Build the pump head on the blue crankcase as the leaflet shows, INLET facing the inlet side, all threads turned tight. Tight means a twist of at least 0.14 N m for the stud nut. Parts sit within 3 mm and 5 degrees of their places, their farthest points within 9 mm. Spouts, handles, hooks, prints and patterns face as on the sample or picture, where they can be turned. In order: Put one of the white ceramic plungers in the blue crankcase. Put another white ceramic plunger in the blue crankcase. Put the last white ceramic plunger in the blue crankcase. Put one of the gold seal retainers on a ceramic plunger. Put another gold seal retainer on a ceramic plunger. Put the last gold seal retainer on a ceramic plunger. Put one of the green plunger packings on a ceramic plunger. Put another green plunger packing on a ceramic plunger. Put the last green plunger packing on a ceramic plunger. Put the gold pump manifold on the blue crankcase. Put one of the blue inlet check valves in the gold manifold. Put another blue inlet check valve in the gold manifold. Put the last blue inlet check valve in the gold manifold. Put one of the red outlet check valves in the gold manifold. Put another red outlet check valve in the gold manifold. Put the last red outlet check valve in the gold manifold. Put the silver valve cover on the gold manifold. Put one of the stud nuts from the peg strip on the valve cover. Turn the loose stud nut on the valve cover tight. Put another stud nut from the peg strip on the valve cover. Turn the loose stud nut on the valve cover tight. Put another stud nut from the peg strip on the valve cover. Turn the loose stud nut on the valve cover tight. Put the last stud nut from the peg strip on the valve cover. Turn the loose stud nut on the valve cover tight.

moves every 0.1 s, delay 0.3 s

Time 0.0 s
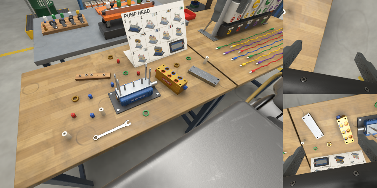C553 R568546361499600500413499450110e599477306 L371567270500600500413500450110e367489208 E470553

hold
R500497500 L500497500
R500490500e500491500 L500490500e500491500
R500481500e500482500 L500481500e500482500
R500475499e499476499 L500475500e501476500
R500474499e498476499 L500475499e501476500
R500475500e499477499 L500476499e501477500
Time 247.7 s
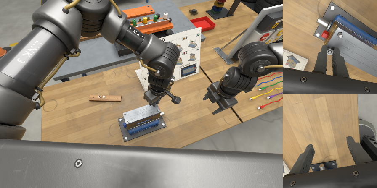C560 R581643313500600500535500406068e632545298 L515644316500600500414501448012e466538327 E503560

L500500501500502500500
L500500501500496500500
L500500500500475500500
L500500499500452500500
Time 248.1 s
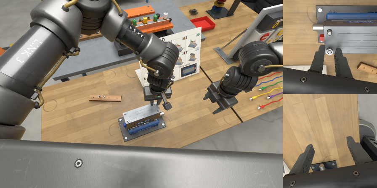C560 R580643313500600500535500406068e632545298 L515644316500600500401500488021e467537326 E503560

L500500500500440500500
L500500500500436500500
L500500500500436500500
L500500500500436500500
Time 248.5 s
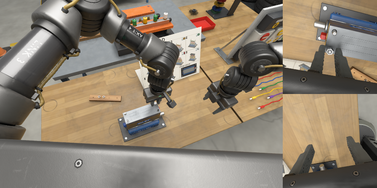C560 R580643313500600500535500406068e632545297 L515644316500600500410500457021e466539327 E503560

L500500500500437500500
L500500500500437500500
L500500500500436500500e499506500
L499500500500436500500
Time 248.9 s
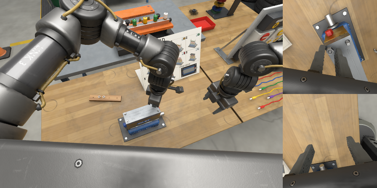C560 R581643313500600500535500406068e632545297 L515644316500600500478500402021e463546328 E503560

L500500500501436500500e499502500
L499501499500437500500e502500500
L500499500500437500500
L500499500500436500500e501498500
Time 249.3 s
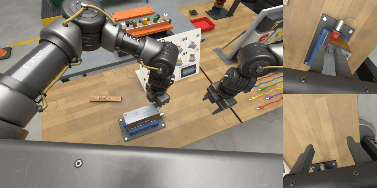C560 R580645313499600500535500406068e632546298 L515646316500600500563500422021e461552328 E503560

L500502499500436500500e501500499
L500499500500437500500e501495500
L500499500500436499500
L499501499500436500500e500500500
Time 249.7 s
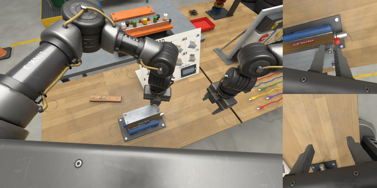C560 R580644313500600500535500406068e632545298 L515645316500600500600500500021e461552329 E503560

L500498500500435500500e501499500
L500500500500437500500e502495499
L500500499500437500500e498502500
L500499500500437499500e501497500
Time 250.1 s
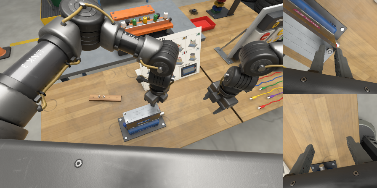C560 R581642313500600500535500406068e632544297 L515644316500600501562499578021e461550329 E503560

L499502499499445500500e499501500
L500499501500456500479
L499501499500474500500
L500499500500489500500
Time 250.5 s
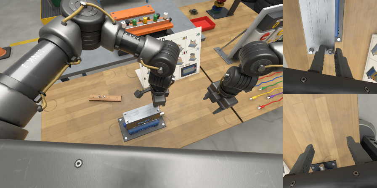C560 R581643313500600500535500406068e632545298 L515644316500600501479499598021e462550329 E503560

L500500500500497500500
hold
hold
hold
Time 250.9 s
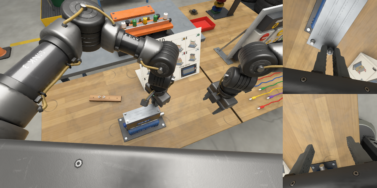C560 R581643313500600500535500406068e632545297 L515644316500600500440500580012e461552328 E503560

hold
L500500500500525500500e503492500
L500500500500550500500
L500500500500563500500e506483499
L500500500500563500500
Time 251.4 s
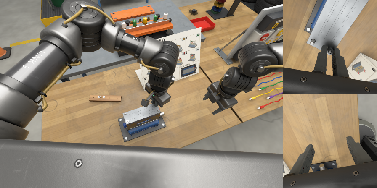C560 R581643313500600500535500406068e632545297 L515644316500600500442500581012e461552329 E503560

L500500500500564500500
L500500500500563500500e509484496
L500500500500564500500
L500500500500564500500
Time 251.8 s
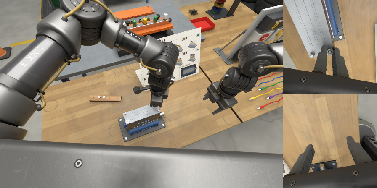C560 R581643313500600500535500406068e632545298 L515645316500600500524500597012e463546328 E503560

L500500500501564500500e504494498
L500500500501563500500e502498499
L500500500500564500500e500501500
L500500500500564500500e500499500
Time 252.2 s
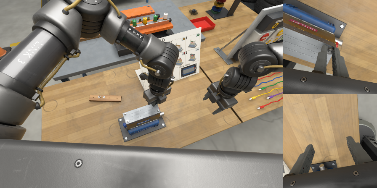C560 R580643313500600500535500406068e632545298 L515644316500600500591500542012e466539327 E503560

L500500500500563500500e500501500
L500500500501564500500e500502500
L500500500501564500500e500501500
L499500500500564500500e500500500
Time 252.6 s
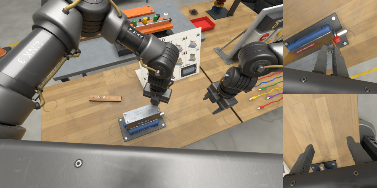C560 R581643313500600500535500406068e632545297 L515644316500600500589500455012e467539327 E503560

L499500500500563500500e500499500
L499500500501564500500e500501500
L499500500501564501500e502499499
L499500500500564501500e502501499
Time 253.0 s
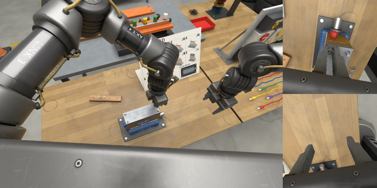C560 R581643313500600500535500406068e632545297 L515645316500600500520500402012e466539327 E503560

L499500500500564500500e500499500
L499500500500562500500e498503501
L500500500501554500500
L500500500500545500510
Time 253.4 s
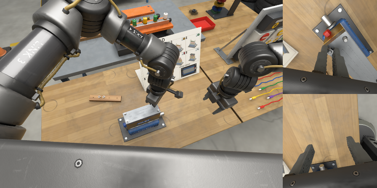C560 R580643313500600500535500406068e632545297 L515644316500600500435500424012e467539327 E503560

L500500500500527500509
hold
L500500500
L499500500500496500500
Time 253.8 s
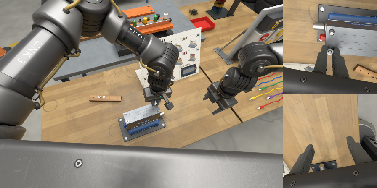C560 R581643313500600500535500406068e632545297 L515645316500600500401500484016e467538326 E503560

L499500500500475500500
L500500500500452500500
L500500500500440500500
L500500500500437500500
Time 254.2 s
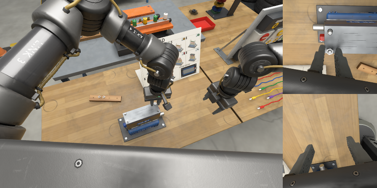C560 R580643313500600500535500406068e632545297 L515645316500600500402500483021e467538326 E503560

L500500500500436500500
L500500500500436500500
L500500500500437500500
L500500499500436500500
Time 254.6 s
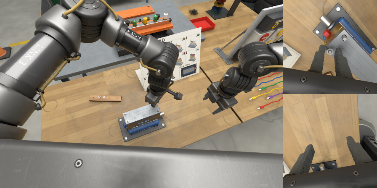C560 R581643313500600500535500406068e632545297 L515645316500600500447500415021e464544328 E503560

L500500499500436500500e499507500
L500500500500436500500e499502500
L499500500500436500500e500502500
L499500500500437500500e501499500
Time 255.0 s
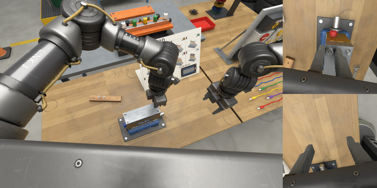C560 R581643313500600500535500406068e632545297 L515645316500600500533500406021e462550328 E503560

L500499500500436500500e500499500
L500500500500437500500e501499500
L500500499500437500500e499502500
L500500500500436500500e499499500
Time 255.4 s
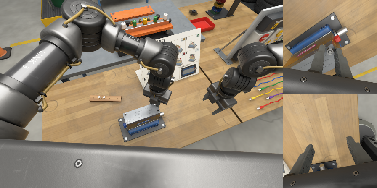C560 R581644313500600500535500406068e632545298 L515645316500600500595500467021e462552328 E503560

L500500500500436500500e498501500
L500500500500437500500e502498500
L500500500500436500500e500499499
L499500499500437500500e500500500
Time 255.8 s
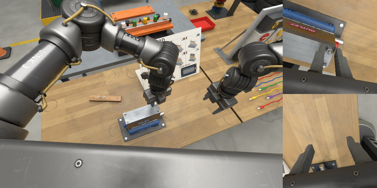C560 R581643313500600500535500406068e632545297 L515644316500600500585500553021e462551329 E503560

L500499500500437500500e499500500
L499501499500437500500e500500500
L500499500500445500500e501497500
L500500500500456500479
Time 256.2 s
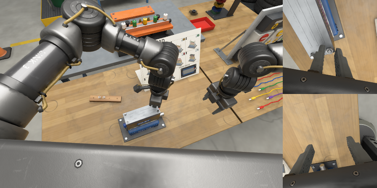C560 R580644313499600500535500406068e632545298 L515645316500600500511500599021e462551328 E503560

L500500500500474500500
L500500500500489499500
L500500500
hold
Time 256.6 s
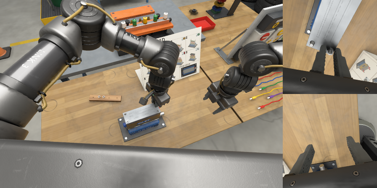C560 R581643313500600500535500406068e632545297 L515644316500600500444499583013e462550328 E503560

L500500500500500500500
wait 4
L500500500500525500500e502490499
L500500500500550500500
L500500500500562500500
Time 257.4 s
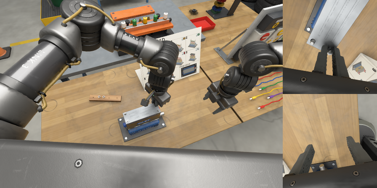C560 R581643313500600500535500406068e632545297 L515644316500600500440500580012e461551329 E503560

L500500500500563500500
L500500500501563500500e508483497
L500500500501564500500
L500500500501565501500
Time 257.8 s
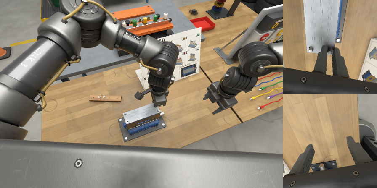C560 R581643313500600500535500406068e632545298 L515645316500600500491500600012e463547328 E503560

L500500500501564501500
L500500500500564500500e504493498
L500500500500563500500e500500500
L500500500500563500500e500501500
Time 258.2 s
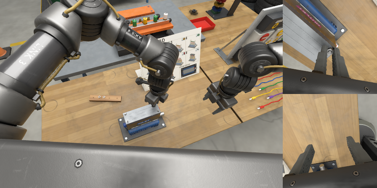C560 R581643313500600500535500406068e632545298 L515645316500600500572500569012e466541327 E503560

L500500500500564500500e500500500
L500500500500564500500e500498500
L500500500500563500500e500500500
L500500500501564500500e502499499
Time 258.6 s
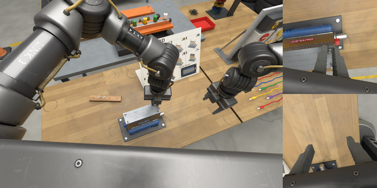C560 R581643313500600500535500406068e632545297 L515645316500600500599500487012e467540327 E503560

L500500500501564500500e500502500
L500500500500563500500
L500500500500564500500e498501501
L500500500501564500500e500501500
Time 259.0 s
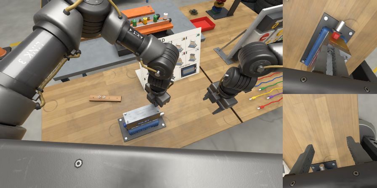C560 R581643313500600500535500406068e632545297 L515645316500600500551500414012e467539327 E503560

L500500500500564500500e498503501
L500500500500564501500
L500500500501562501500e499501501
L500500500501554500500
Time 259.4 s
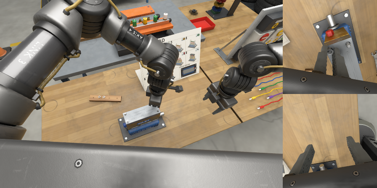C560 R581643313500600500535500406068e632545298 L515645316500600500465500406012e466539327 E503560

L500500500500544500510
L500500500500527500509
hold
hold
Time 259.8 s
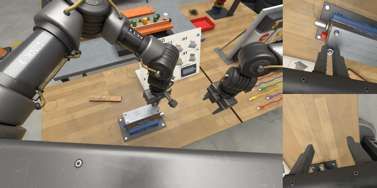C560 R580643313500600500535500406068e632545298 L515645316500600501406500465012e467540327 E503560

L499500500500496500500
L499500500500475500500
L499500500500452500500
L500500500500439500500
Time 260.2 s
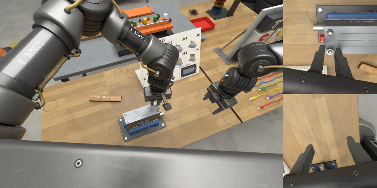C560 R580643313500600500535500406068e632545297 L515645316500600500401500488021e468538326 E503560

L500500500500437500500
L500500499500437500500
L500500499500437500500
L500500500500436499500
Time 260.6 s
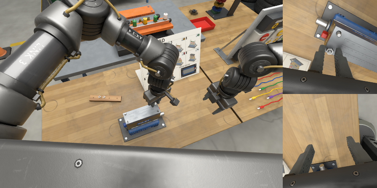C560 R581643313500600500535500406068e632545298 L515645316500600500422500437021e465542327 E503560

L500500500500437499500
L499500500500436500500e495511501
L499500500500436500500e501500500
L500500500500437500500
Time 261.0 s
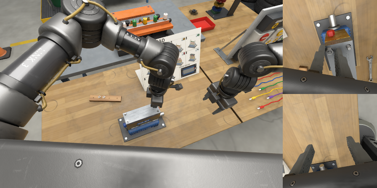C560 R580643313500600500535500406068e632545298 L515645316500600500500500400021e462549328 E503560

L501499500500437500500e503497499
L500500499500437500500
L500499500500437500500e500497500
L499501500500436500500e500501500
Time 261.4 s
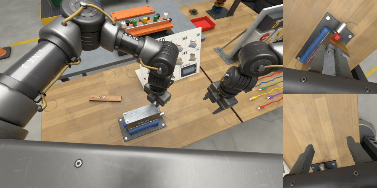C560 R581643313500600500535500406068e632545297 L515645316500600501578500438021e461551328 E503560

L500499500500437500500e500496500
L500499500500436500500e499499500
L500501499500436500500e499500500
L500500500500436500500e499501500
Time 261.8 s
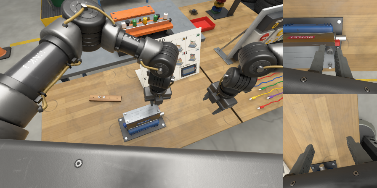C560 R581643313500600500535500406068e632545297 L515645316500600501598500522021e462551328 E503560

L499500500500437500500e499499500
L499499500500436499500e501498500
L500500500500438499500e500501500
L500501500500445500500e502498499
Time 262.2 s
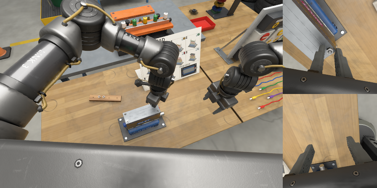C560 R581642313500600500535500406068e632545297 L515644316500600501543500590021e462551329 E503560

L500501500499456500479
L500499500500474500500
L499500499500489500500
hold
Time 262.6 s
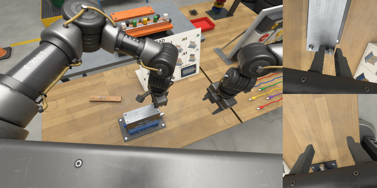C560 R581644313500600500535500406068e632546298 L515646316500600501461499592021e462552328 E503560

hold
hold
hold
hold
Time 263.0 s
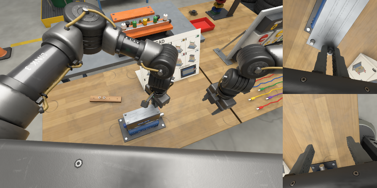C560 R580645313500600500535500406068e632547298 L515647316500600500440500580012e461554328 E503560

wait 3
L499499500500525500500
L499499500500550500500
L499499500500562500500e506484500
L499499500500563500500
L499499500501564500500
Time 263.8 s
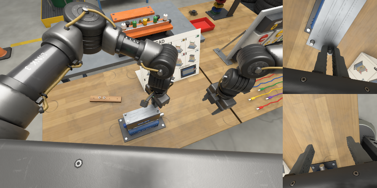C560 R580645313500600500535500406068e632546298 L515647316500600500450500587012e462553328 E503560

L499499500501563500500e507482498
L499499499501564500500
L499499499501564500500
L499499499501563501500e505493498
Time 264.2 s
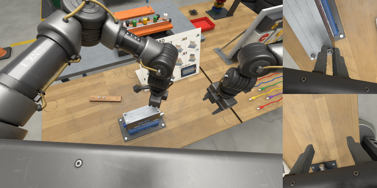C560 R580644313499600500535500406068e632546298 L515646316500600500535500594012e463546328 E503560

L499499499501564501500e503495499
L499499499500565500500e500498500
L499499499500564500500e498501501
L499499499500564500500e499502500
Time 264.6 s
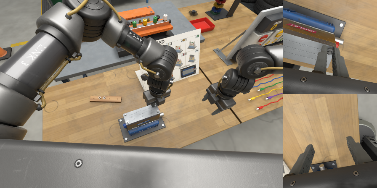C560 R580646313500600500535500406068e632547298 L515647316500600500595500532012e466542327 E503560

L499499499500564500500e501500499
L499499499501564500500e500498500
L499499499501564500500e500500500
L499499499500563501500e501498500
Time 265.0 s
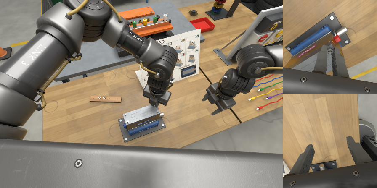C560 R580645313499600500535500406068e632547298 L515647316500600500584500445012e466542327 E503560

L499499500500564501500e500502500
L499499500500564501500
L499499500500563500500e498500501
L499499500500563500500e500499500
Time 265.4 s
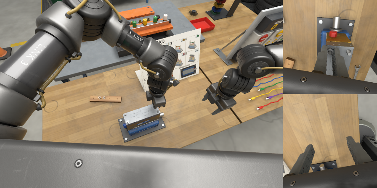C560 R580645313499600500535500406068e632546297 L515647316500600500509500400012e466541327 E503560

L499499500501563500500e498501501
L499499500501555500500
L499499500500545500510
L499499500500526501509
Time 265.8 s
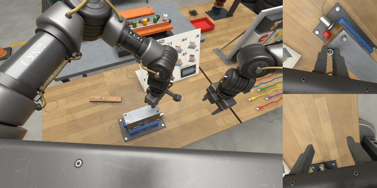C560 R580645313499600500535500406068e632547298 L515647316500600500428500431012e466542327 E503560

L499499499500510500500
hold
L500500500500496500500
L500500501500475500500
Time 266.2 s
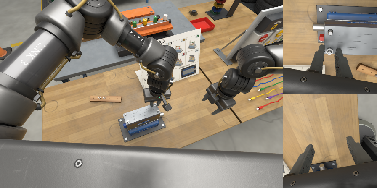C560 R580645313500600500535500406068e632547298 L515647316500600500401500486022e467540326 E503560

L500500500500452500500
L500500500500439500500
L500500500500437500500
L500500499500436500500
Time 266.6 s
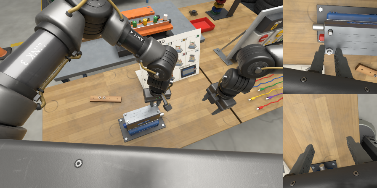C560 R581645313500600500535500406068e632547298 L515647316500600500403500476021e467541327 E503560

L500500500500436500500
L500500500500437500500
L500500500500437500500
L500500500500436500500e498510500
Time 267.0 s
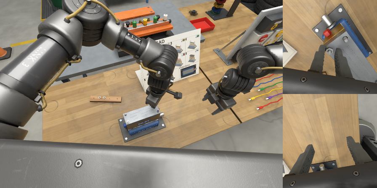C560 R581645313500600500535500406068e632547298 L515647316500600500457500410021e464547328 E503560

L499500500500437500500e500503500
L499500500500436500500e502499500
L500500499500437500500e501498500
L500499500500436500500
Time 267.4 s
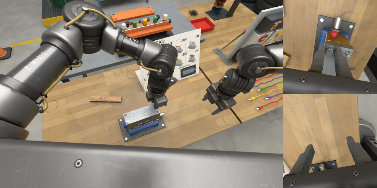C560 R581645313500600500535500406068e632547298 L515647316500600500543500410021e461554328 E503560

L500499500500436500500e500499500
L499500500500437500500e501499500
L500500499500437500500e502496500
L500500499500437500500
